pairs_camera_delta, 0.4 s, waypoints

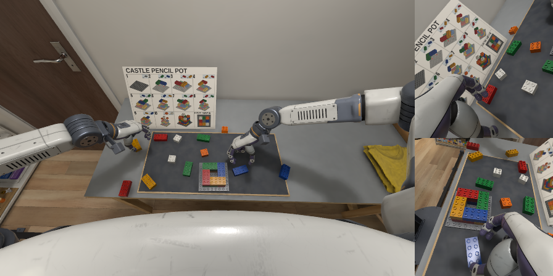R 144 96 661, 15 84 52, -93 -6 36, 51, tips 15 14 124, 24 80 125, 6 81 125, -10 40 66, -21 39 59. L -268 18 643, 0 53 85, -55 71 -45, 54, tips 15 -12 125, 24 -81 126, 7 -82 125, -10 -40 66, -21 -39 59. Base. Head -1 58. Camera 696, 0 -53 -85

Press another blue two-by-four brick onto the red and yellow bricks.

R: position x=+2 y=+10 z=-1 rotation rx=+15.2 ry=+17.0 rz=+18.4 grip=+3 thumb thumb_x=+0 thumb_y=-2 thumb_z=+0 index index_x=+0 index_y=+1 index_z=+0 middle middle_x=+0 middle_y=+1 middle_z=+0 ring ring_x=+0 ring_y=+0 ring_z=+1 little little_x=+0 little_y=+1 little_z=+0 | L: position x=+0 y=+0 z=+0 rotation rx=+0.0 ry=-0.1 rz=+0.0 grip=+1 thumb thumb_x=+0 thumb_y=+0 thumb_z=+0 index index_x=+0 index_y=+0 index_z=+0 middle middle_x=+0 middle_y=+0 middle_z=+1 ring ring_x=+0 ring_y=+0 ring_z=+0 little little_x=+0 little_y=+0 little_z=+0
